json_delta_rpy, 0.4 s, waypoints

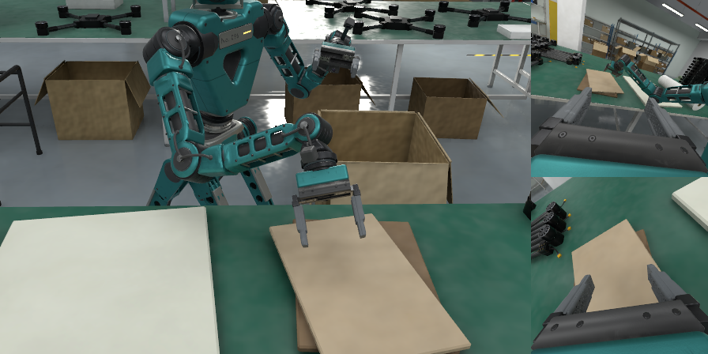R 613 -423 106, 52 -54 -65, -82 -53 -22, 94. L 362 84 244, 38 -92 -7, -91 -39 13, 94. Camera 886 -1088 635, -46 73 -50, 84 54 1

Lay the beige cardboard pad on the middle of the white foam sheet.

{"right": {"position": {"x": 34.6, "y": 12.3, "z": -23.3}, "rotation": {"roll": 4.9, "pitch": 14.4, "yaw": -6.1}}, "left": {"rotation": {"roll": 0.0, "pitch": 0.0, "yaw": -0.1}}}
